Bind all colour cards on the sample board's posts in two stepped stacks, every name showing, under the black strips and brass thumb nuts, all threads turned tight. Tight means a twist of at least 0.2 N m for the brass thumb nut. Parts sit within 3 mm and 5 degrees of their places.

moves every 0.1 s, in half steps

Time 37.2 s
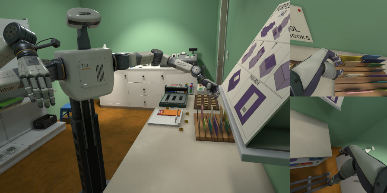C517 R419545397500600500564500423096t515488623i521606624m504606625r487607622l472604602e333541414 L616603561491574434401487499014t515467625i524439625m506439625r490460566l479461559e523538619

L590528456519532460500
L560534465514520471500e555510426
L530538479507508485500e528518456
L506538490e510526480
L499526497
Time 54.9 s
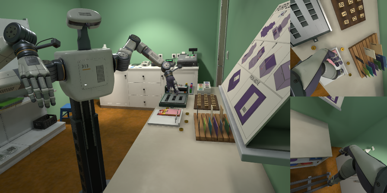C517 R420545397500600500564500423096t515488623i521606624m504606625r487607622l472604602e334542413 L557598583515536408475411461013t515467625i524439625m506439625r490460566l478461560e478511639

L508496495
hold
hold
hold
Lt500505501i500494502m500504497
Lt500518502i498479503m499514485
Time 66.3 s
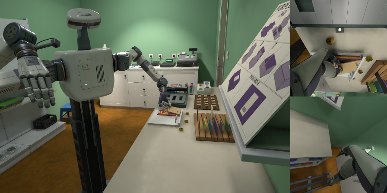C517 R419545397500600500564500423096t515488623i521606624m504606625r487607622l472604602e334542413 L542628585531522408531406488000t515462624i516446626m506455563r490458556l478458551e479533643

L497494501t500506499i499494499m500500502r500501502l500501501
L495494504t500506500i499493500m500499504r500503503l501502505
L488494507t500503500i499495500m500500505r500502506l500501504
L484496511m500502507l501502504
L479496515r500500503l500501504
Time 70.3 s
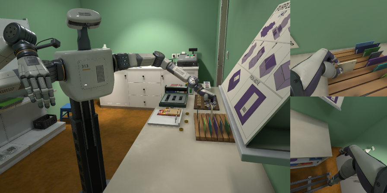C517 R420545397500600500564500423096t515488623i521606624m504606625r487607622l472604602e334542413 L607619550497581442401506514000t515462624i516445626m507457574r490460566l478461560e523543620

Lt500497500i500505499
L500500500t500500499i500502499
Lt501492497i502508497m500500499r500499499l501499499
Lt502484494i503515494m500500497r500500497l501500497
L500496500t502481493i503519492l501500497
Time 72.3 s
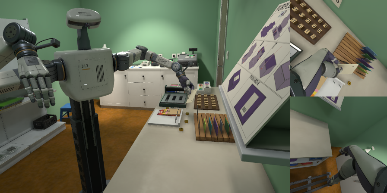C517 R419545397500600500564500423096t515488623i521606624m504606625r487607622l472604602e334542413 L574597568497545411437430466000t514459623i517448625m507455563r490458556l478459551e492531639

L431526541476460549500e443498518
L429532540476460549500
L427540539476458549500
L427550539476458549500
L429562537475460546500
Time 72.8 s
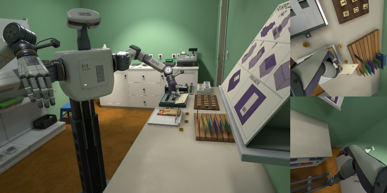C517 R419545397500600500564500423096t515488623i521606624m504606625r487607622l472604602e334542413 L557606578516527405485406470000t514460623i517448625m507455563r489457556l478458551e478530643

L434576536476464544500
L441586533479466541500
L454576523484474532500
L471554515492484521500
L486530507
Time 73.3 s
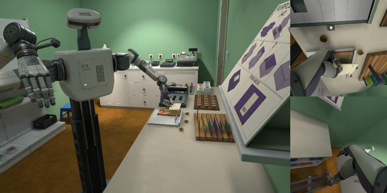C517 R419545397500600500564500423096t515488623i521606624m504606625r487607622l472604602e334542413 L545623584532520407518403485000t514460623i517448625m507455563r489457556l478458551e472537644

hold
hold
L500498500500500500500
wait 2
Lt506483493
L500502500500498504500
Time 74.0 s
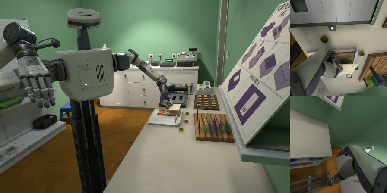C517 R419545397500600500564500423096t515488623i521606624m504606625r487607622l472604602e334542413 L545624584532520407518403485000t514460623i517448625m507455563r489457556l478458551e472538644

L502504501500496512500
L502504501498494518500
L503504499496494521500
L503504499496494521500
L503504499497494519500
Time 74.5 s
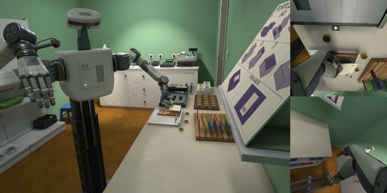C517 R420545397500600500564500423096t515488623i521606624m504606625r487607622l472604602e334542413 L546625584533523408532406489000t515460624i517448625m507455563r489457556l478458551e477536643

L500506500499496513500
L500508500500498507500
L500508500
L500508500
L500508500501500506500
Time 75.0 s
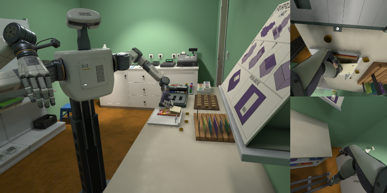C517 R419545397500600500564500423096t515488623i521606624m504606625r487607622l472604602e334542413 L546627584534524409539408490000t515460624i517448625m507455563r489457556l478458551e480536643

L500506500503500514500
L503502499505500515500
hold
L500500500501500503500
hold
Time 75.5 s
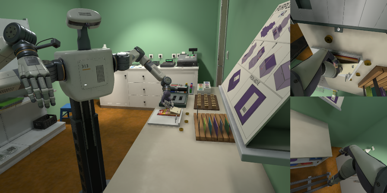C517 R420545397500600500564500423096t515488623i521606624m504606625r487607622l472604602e334542413 L546628584531529410546412488000t515460624i517448625m507455563r489457556l478458551e484534642

hold
hold
hold
Lt503491497i501509497
L500498500t500501500i500501500
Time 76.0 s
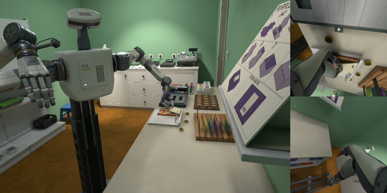C517 R419545397500600500564500423096t515488623i521606624m504606625r487607622l472604602e334542413 L546628584531529410546412488000t515460624i516447626m507455563r489457556l478458551e484534642

L500494500t500502500i500498500
L500494500t500504500i500496500
L497494501t500505500i499492499m500500502r500501502l500501501
L493494503t500506500m500503504r501504503l501502505
L488494507t500503501m500501507r500501505l500501503
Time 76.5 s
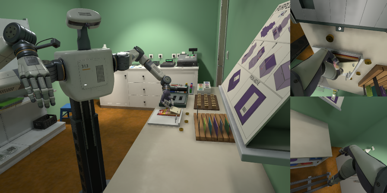C517 R420545397500600500564500423096t515488623i521606624m504606625r487607622l472604602e334542413 L545626585531529410546412488004t515467624i516440625m507457566r490459558l478460554e483533642

L484496511i500499500m500500504r500501503l501501506
L480496516m500500503r500500506l501501504
L478494517m500500502
L478490519r500500504l500500502
L480482520m499500502r500500502l500500501
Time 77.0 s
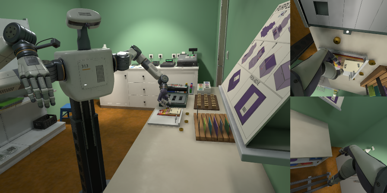C517 R419545397500600500564500423096t515488623i521606624m504606625r487607622l472604602e334542413 L540624589531529410546412488004t515467625i516439625m507457570r490460565l478461559e478531643

L487462520m499500502
L498440515501500498500m500500502e468468501
L513414499503506492500m500500502e473456497
L530402479506516483500m500500502e484456495
L557422451512530467500m500499502
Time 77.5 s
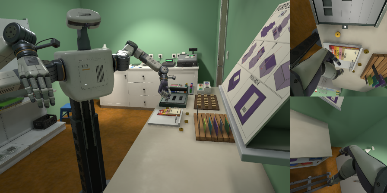C517 R419545397500600500564500423096t515488623i521606624m504606625r487607622l472604602e334542413 L543606588527530409538409481004t515467625i516439625m506457573r490460566l478461559e472522642

L580454430517540454500
L592476419518544450500
L590482422518544450500
L569486440513534461500
L546490458509524470500
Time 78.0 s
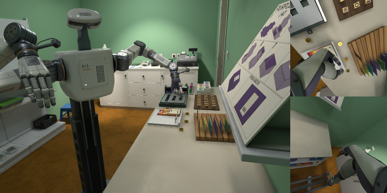C517 R420545397500600500564500423096t515488623i521606624m504606625r487607622l472604602e334542413 L561600572508536407494407463004t515467625i516439625m506456574r490460566l478461559e488522639

L523494479505510484500
hold
hold
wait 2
Li499499501
Lt500505501i499493502m500500504
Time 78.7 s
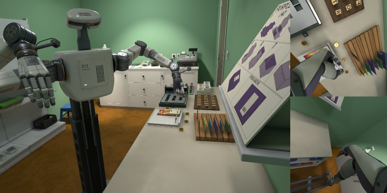C517 R419545397500600500564500423096t515488623i521606624m504606625r487607622l472604602e334542413 L564600569507538408486409462005t515467625i515438626m506456575r490460566l478461559e490522638

Lt500518502i499479503m499495522
Lt500533501i505470502m497472544
Lt501536498i506467498m498450544
Lt501528496i506475496m500447527
Li505486496m503464507
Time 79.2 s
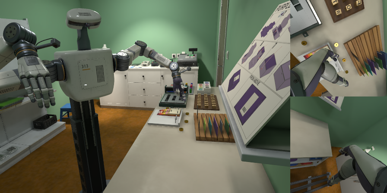C517 R419545397500600500564500423096t515488623i521606624m504606625r487607622l472604602e334542413 L564600569507538408486409462092t515508624i521398625m504405626r490460566l478461559e490522638

Lm502482499
Li502497499m501493499
hold
hold
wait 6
L507502493502504497500t500492501i500504500m500505500
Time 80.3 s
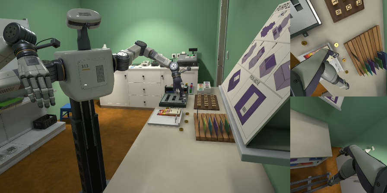C517 R419545397500600500564500423096t515488623i521606624m504606625r487607622l472604602e334542413 L564600569507538408486409461096t515512623i523396625m506394625r490460566l478461559e490522638

L517502485504510490500t500483501i500512500m500512500
L526502478505514484500m500512500
L531504474506514483500t499487500m501512500
L537504469508518479500t499486500i500509499m501512500
L543504463511522476500t500485500i500513500m500512500e541518484
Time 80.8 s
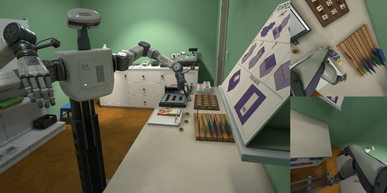C517 R419545397500600500564500423096t515488623i521606624m504606625r487607622l472604602e334542413 L571601563500543410467415459060t515488624i523413625m507413625r490460566l478461559e497524636

L546506461510522473500t500486500i500513500m500512500
L549504457511524471500t500490500i500512500m500512500
L549504457511524471500t500492500i500512500m500512500
L549504457511524471500t500492500i500512500m500512500
L547506456511524471500t500491500i500512500m500512500
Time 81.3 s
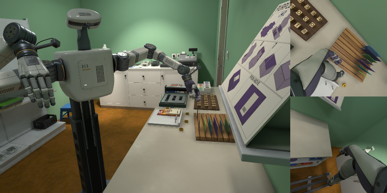C517 R419545397500600500564500423096t515488623i521606624m504606625r487607622l472604602e334542413 L583602552493552415439430462025t515473624i523433625m506432625r490460566l478461559e508528630

L549506457509524470500t500497499i500501499m500502499
L549506457509524470500t501486496i499506498m500507497r500500498l501500498
L549506457511524471500t500499500i500501500m500502500r500500501l501500500
L550504456511524471500t501489497i500508499m499508498r500500499l500500499
L549504457511524471500t502482493i499511497m499510496r500500497l500500498
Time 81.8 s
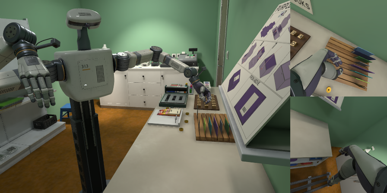C517 R419545397500600500564500423096t515488623i521606624m504606625r487607622l472604602e334542413 L596604542489562423417452473005t516461622i523441624m506441623r490460565l479461558e519533623

L547504456511524471500t500501500i500499500m500500501r500500501l500500501
L547506456511524471500t500497499i500501500m500502500r500500499l501500500
L547506456511524471500t499511504i501495502m501495503r500500502l500500502
L546506458511524471500t500500501i500501500m500501500r500500499l500500499
L547504456509524470500t499509503i501497501m500496502r500500502l500500501
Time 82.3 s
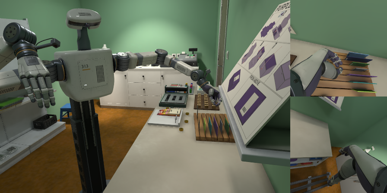C517 R419545397500600500564500423096t515488623i521606624m504606625r487607622l472604602e334542413 L608606531490573432403477489004t515461623i523441624m506442624r490460565l479461558e528538613

L549506457509524470500
L546510458511522471500
L544514457510522473500
L539522458509520475500
L535528461507518478500
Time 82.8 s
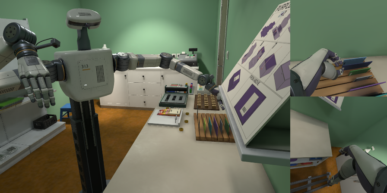C517 R419545397500600500564500423096t515488623i521606624m504606625r487607622l472604602e334542413 L619610520495580440400500508013t515467624i524439625m506439625r490460566l479461559e536544602

L525530468505512484500e519514460
L517532477505508489500
L509528487
L503528492501502498500
L500516496
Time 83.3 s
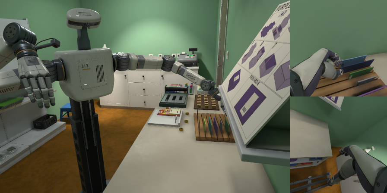C517 R419545397500600500564500423096t515488623i521606624m504606625r487607622l472604602e334542413 L622617516497582442401506514013t515467624i524439625m506439625r490460566l479461559e540548594

hold
hold
hold
L500516488t500495500i500504500m500505500
L500530481
L501526484i500504500m500505500
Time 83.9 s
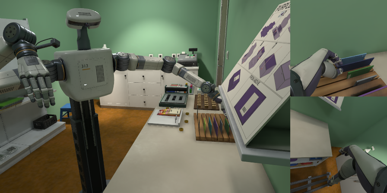C517 R419545397500600500564500423096t515488623i521606624m504606625r487607622l472604602e334542413 L622621513497582442401506514005t515463624i524443625m506443625r490460566l479461559e540550592

Lt500496500i500504500m500505500
L500500500t500496500i500504500m500505500
Lt500496500i500505500
Lt500499500i499502500m500502499
Lt501491497i499502499m500505497r500500499l500500499
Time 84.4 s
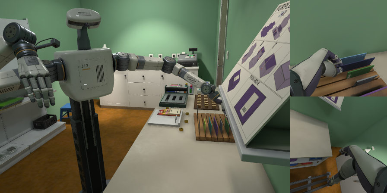C517 R419545397500600500564500423096t515488623i521606624m504606625r487607622l472604602e334542413 L622621513497582442401506514000t515462625i524447626m506446626r490460566l479461559e541551591

Lt502484493i498505497m500508495r500500497l500500497
L500496500t503479491i498508496m499510494l501500497
L500476500t502481492r500500497
L500448500m499511495r500500497l501499498
L497414501r500500497l500500498
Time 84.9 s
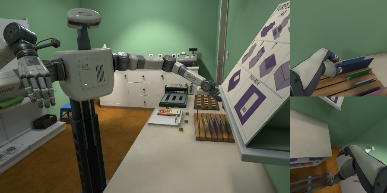C517 R420545397500600500564500423096t515488623i521606624m504606625r487607622l472604602e334542413 L622617513497582442401506514000t515460624i524447625m506447625r490460562l479460556e540548592

L488394507498496503500m499510495r500500497l500500498
L457400522489486517500r500500497l500500498
L421426538482474531500
L395462549477464543500r500499498l500499498
L382490555473460549500
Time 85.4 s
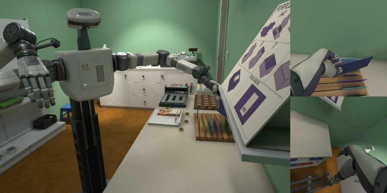C517 R419545397500600500564500423096t515488623i521606624m504606625r487607622l472604602e334542413 L606596520493572431401485494000t515460624i524446625m506447625r491460558l479460552e532539609

L376510556472460551500e433472583
L376514556472460551500r499499499l500499499e427476577
L376512553472458551500e420478573
L375512555474458552500
L373512557474460552500r500499499
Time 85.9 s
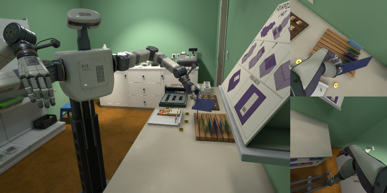C517 R419545397500600500564500423096t515488623i521606624m504606625r487607622l472604602e334542413 L574597534495550414425441470000t515460624i524446625m506447625r490459557l478458551e512532628

L372510556471460553500
L372512556471460553500e399470550
L374512552472460551500e394476544
L374520552472460551500e391476537
L371532553472460551500e393478526
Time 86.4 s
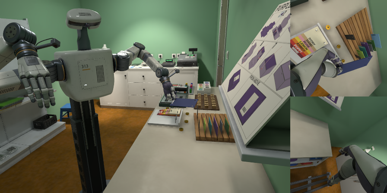C517 R419545397500600500564500423096t515488623i521606624m504606625r487607622l472604602e334542413 L543600547512528405470410470000t515460624i524446625m506447625r490458556l478458551e486525640

L377552552473460549500e405488518
L387568546476464544500e429496511
L410576537481470538500e454512509
L431572530486478529500e467526507
L451560521490484520500e477528507
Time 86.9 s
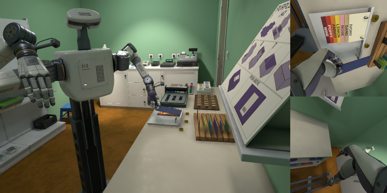C517 R420545397500600500564500423096t515488623i521606624m504606625r487607622l472604602e334542413 L520616557530518406508402484000t515460624i524446625m506447625r490458556l478458551e469526643

L463546517493490515500e475528505
L480526509497494508500e483518504
Le494506501
hold
hold
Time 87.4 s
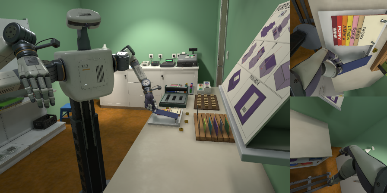C517 R419545397500600500564500423096t515488623i521606624m504606625r487607622l472604602e334542413 L516621558533517407513402487000t515460624i524446625m506447625r490458556l478458551e465530644

hold
L499500502
hold
hold
L500506500499500494500
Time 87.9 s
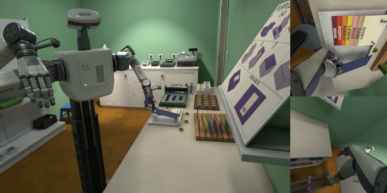C517 R419545397500600500564500423096t515488623i521606624m504606625r487607622l472604602e334542413 L516621558533517407513402486000t515460624i524446625m506447625r490458556l478458551e465530644

L499512502499500490500e483522501
L499514502498500489500e480526501
L499512502498500489500e486522500
L500510500e485518502
L500510500t500481492r500499499e494512501
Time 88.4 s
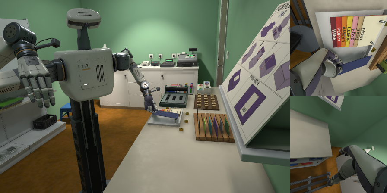C517 R419545397500600500564500423096t515488623i521606624m504606625r487607622l472604602e334542413 L516624559534513407505401488000t515460624i524446625m506447625r490458556l478458551e461536644

L500510500e502506501
L502508501e509500501
L502508501503500507500e529490499
L503508499503500514500e554478497
L504508498504500517500e562472497
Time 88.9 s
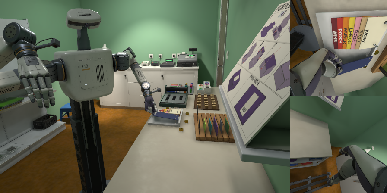C517 R419545397500600500564500423096t515488623i521606624m504606625r487607622l472604602e334542413 L516626559533516407511401487000t514460624i524446625m506447625r490457556l478458551e466535644

L504508498505498515500e555474495
L501504498504498509500e534484495
L500502500
hold
hold
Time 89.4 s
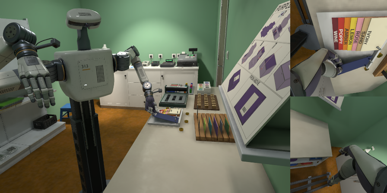C517 R419545397500600500564500423096t515488623i521606624m504606625r487607622l472604602e334542413 L517627559533520408516403485000t514460624i524446625m506447625r490457556l478458551e474532643

hold
L500498500t500490497i499504499m499505498
Lt501500500i500501500m500501500
L498496499t500502500i500498500m500498500
L498494499t500504500i500496500m500496500
L497492501t500505500i500493500m500492500r500501502l500501501
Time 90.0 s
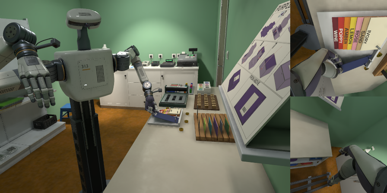C517 R419545397500600500564500423096t515488623i521606624m504606625r487607622l472604602e334542413 L517626558533520408516403485005t515463624i524443625m506444626r490457556l478458551e474531643

L494492501t500505500m500493500r500503503l500501504
L483494504t500503500m500496500r500502506l500501503
L471496505r500501504l501501505
L459496509l500500503
L456494510r500500502l500500503
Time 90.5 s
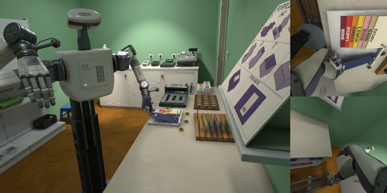C517 R420545397500600500564500423096t515488623i521606624m504606625r487607622l472604602e334542413 L510625560533520408516402485014t515467624i524438625m506439626r490460562l478460557e468529644

L464490512r500500502
L474482512i500501500r500500502e459480497
L488466511501502498500r500500502l501500501e471464493
L506450506503506495500r500500502e487448491
L540436493509516482500r500500502e535432487
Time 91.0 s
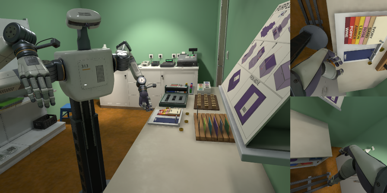C517 R419545397500600500564500423096t515488623i521606624m504606625r487607622l472604602e334542413 L507616562531521407513402483013t515467624i524439625m506439626r490460565l479460559e459522643

L574430476516528468500l500501501
L598440463521536459500
L610456454525540454500
L609472451523540453500
L606484449521540452500e645450417
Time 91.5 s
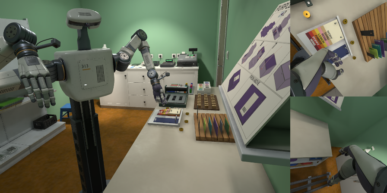C517 R420545397500600500564500423096t515488623i521606624m504606625r487607622l472604602e334542413 L531605552509532406469411466013t515467624i524439625m506439626r490460566l478461559e490502632

L605494451521538452500e628466411
L605502451523538453500
L608506450523540453500
L611506450524540451500
L611504450524540451500
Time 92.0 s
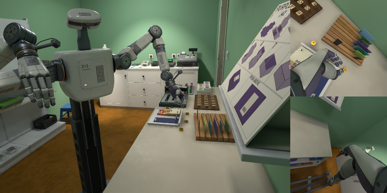C517 R420545397500600500564500423096t515488623i521606624m504606625r487607622l472604602e334542413 L557606540493551414426440470013t515467624i524439625m506439626r490460566l478461559e517497610

L611504450525540450500
L608504450524540451500
L608506450525542450500
L608504450525542450500
L608506450525540450500
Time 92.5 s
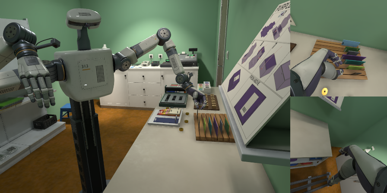C517 R419545397500600500564500423096t515488623i521606624m504606625r487607622l472604602e334542413 L584608528491572431402482494013t515467624i524439625m506439626r490460566l478461559e532503595

L599520449522536455500
L587536449521534459500
L558546461514522471500
L528548475507510485500
L506532490
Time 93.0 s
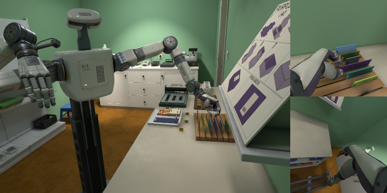C517 R420545397500600500564500423096t515488623i521606624m504606625r487607622l472604602e334542413 L600619518497582442401506514013t515467624i524439625m506439626r490460566l478461559e541516584

L501512498
hold
hold
hold
L501500498
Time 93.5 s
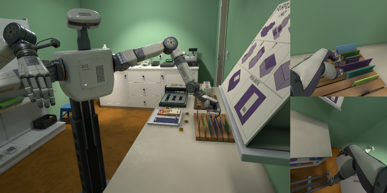C517 R420545397500600500564500423096t515488623i521606624m504606625r487607622l472604602e334542413 L600619518497582442401506514013t515467624i524439625m506439626r490460566l478461559e542517583

hold
L500506496t500495500i500505500m500506500
L502520485499500502500
L501530479t500495500i500505500m500506500
L500522486t500495500i500505500m500506500
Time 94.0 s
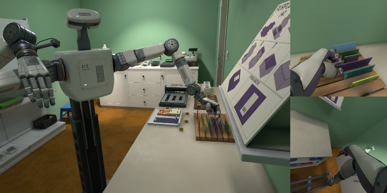C517 R419545397500600500564500423096t515488623i521606624m504606625r487607622l472604602e334542413 L600623515496581442401506514003t515462624i524444625m506445626r490460566l478461559e543520580

Lt500496500i500505500m500505500
Lt500498500i499502500m500502499
Lt501490496i498503498m500504497r500500499l501500499
Lt502483493i498506497m499507495r500500497l501500497
Lt503480491i498508496m499510494
